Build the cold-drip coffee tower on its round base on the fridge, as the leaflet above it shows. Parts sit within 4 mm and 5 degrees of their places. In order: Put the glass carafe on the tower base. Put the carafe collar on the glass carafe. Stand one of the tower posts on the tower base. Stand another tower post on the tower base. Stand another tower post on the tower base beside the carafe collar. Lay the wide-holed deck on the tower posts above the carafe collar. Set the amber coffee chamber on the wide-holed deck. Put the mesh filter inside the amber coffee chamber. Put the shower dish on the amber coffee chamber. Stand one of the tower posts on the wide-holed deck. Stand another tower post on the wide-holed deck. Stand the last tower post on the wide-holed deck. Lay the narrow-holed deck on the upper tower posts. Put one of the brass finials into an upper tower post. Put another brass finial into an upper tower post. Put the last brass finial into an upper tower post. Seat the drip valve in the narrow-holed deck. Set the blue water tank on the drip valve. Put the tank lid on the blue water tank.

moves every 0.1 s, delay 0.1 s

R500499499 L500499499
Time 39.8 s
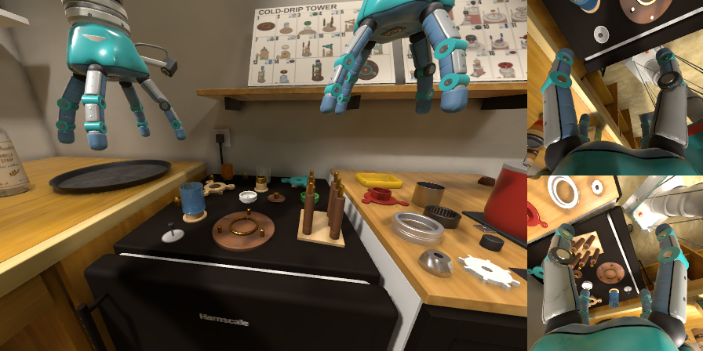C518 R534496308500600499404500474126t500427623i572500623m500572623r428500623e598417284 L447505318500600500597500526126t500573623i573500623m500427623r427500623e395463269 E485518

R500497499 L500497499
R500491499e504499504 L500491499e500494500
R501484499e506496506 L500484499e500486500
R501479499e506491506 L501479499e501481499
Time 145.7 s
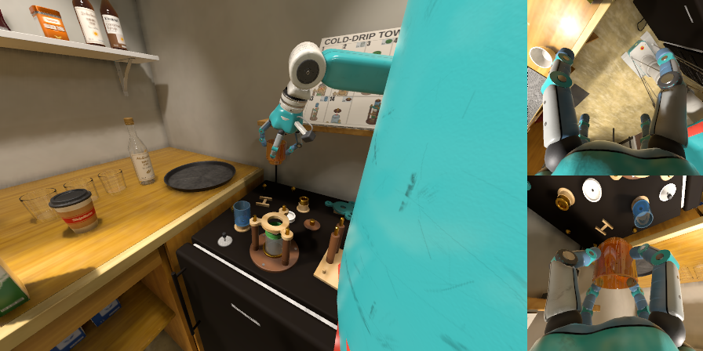C524 R508537372478589540407468520056t500466623i535500623m500535623r465500623e591494343 L399503259500600500554500584126t500573623i573500623m500427623r427500623e395462188 E442525

R501536471i488498497r512498497
R501535472i488498497r512498497
R500533473i488498497r512497497
R500529476i488497497r512497497
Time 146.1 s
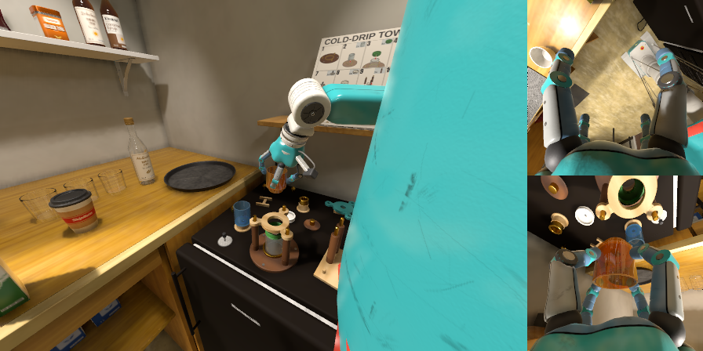C524 R508553359478589540407468520056t500466623i535500623m500535623r465500623e592504339 L399503259500600500554500584126t500573623i573500623m500427623r427500623e395462188 E442525

R500523481i488497497r512497497
R501517485i488497497r512497497
R501512489i488497497r512497497
R501505494i488497497r512497497
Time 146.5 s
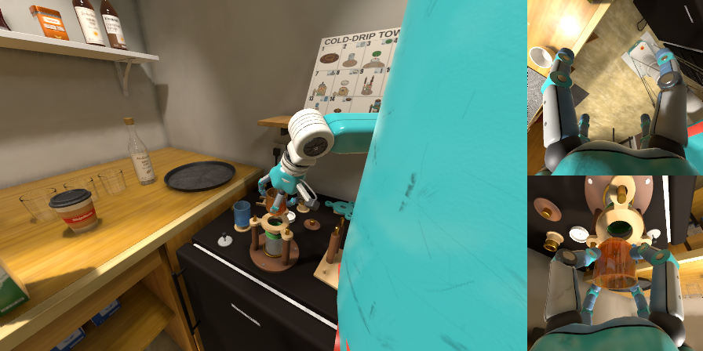C524 R508564351478589540407468520056t500466623i535500623m500535623r465500623e591513334 L399503259500600500554500584126t500573623i573500623m500427623r427500623e395462188 E442525

Ri488497497r512497497
Ri488497497r512497497
Ri488497497r512497497
R500499500t500509498i488497497r512497497
R499499500499500500500i488497497r512497497
R499500499498500500500i488497497r512497497
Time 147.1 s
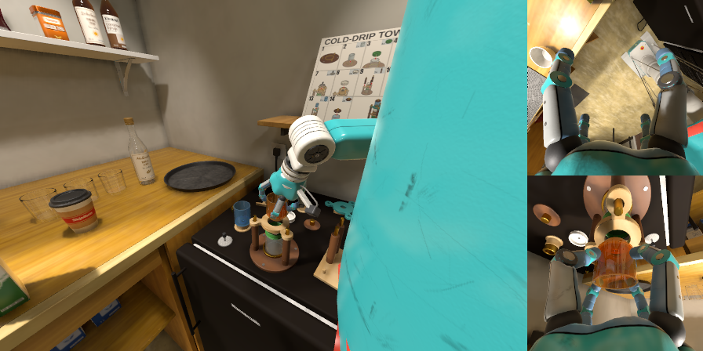C524 R507566349478589540407468520056t500466623i535500623m500535623r465500623e591514333 L399503259500600500554500584126t500573623i573500623m500427623r427500623e395462188 E442525

R499501499i488497497r512497497
R499503499499500499500i488497497r512497497
R500503499i488497497r512497497
R501503499i488497497r512497497
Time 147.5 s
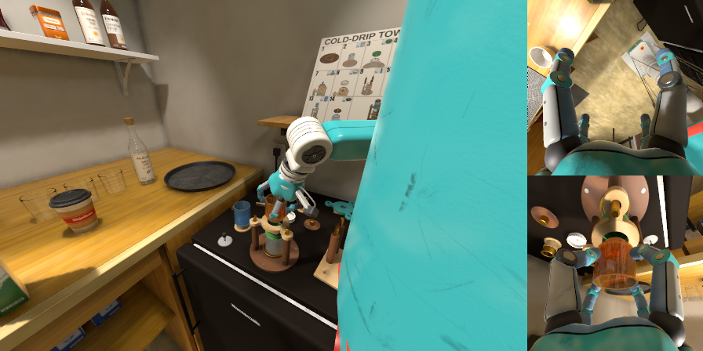C524 R507567349479590538407469521056t500466623i535500623m500535623r465500623e590515333 L399503259500600500554500584126t500573623i573500623m500427623r427500623e395462188 E442525

R501503499i488497497r512497497
R501504499i488497497r512497497
R501505499i488497497r512497497
R501506500i487497497r512497497
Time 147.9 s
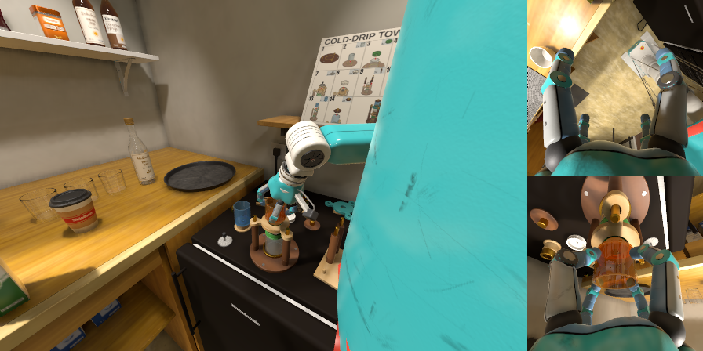C524 R507570349479590538407469521056t500466623i535500623m500535623r465500623e590516333 L399503259500600500554500584126t500573623i573500623m500427623r427500623e395462188 E442525

R501506500i487497497r512497497
R500504499i488497497r512497497
R500501499i488497497r512497497
Ri488497497r512497497
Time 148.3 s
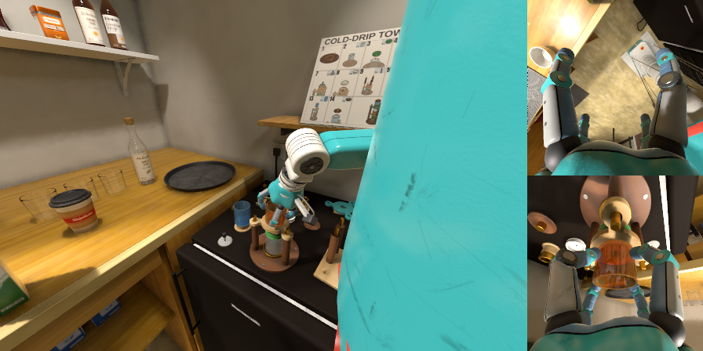C524 R507573349479590538407469521056t500466623i535500623m500535623r465500623e590517332 L399503259500600500554500584126t500573623i573500623m500427623r427500623e395462188 E442525

Ri488497497r512497497
Ri488497497r512497497
R501500500t500506498i491498498m500492498r509498498
Rt500502500i497499500m500497500r503499500
Rt500499500i501500500m500501500r499500500
Rt500498500i502500500m500502500r498500500
Rt500497500i503500500m500503500r497500500
Rt500496500i504500500m500504500r496500500
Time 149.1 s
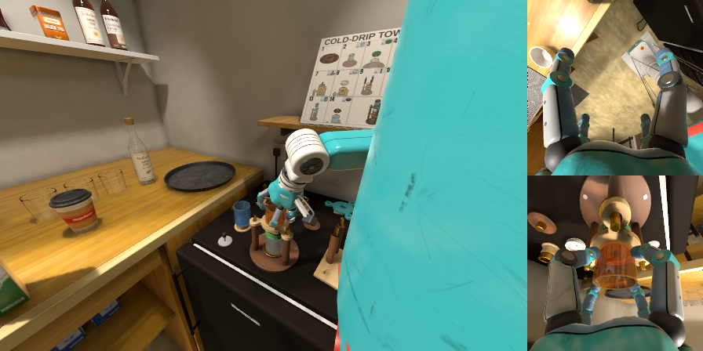C524 R507573349479590538407469521059t500464623i536500623m500537623r463500623e590517332 L399503259500600500554500584126t500573623i573500623m500427623r427500623e395462188 E442525

Rt500494500i506500500m500505500r495500500
Ri504500500
hold
Ri501500500
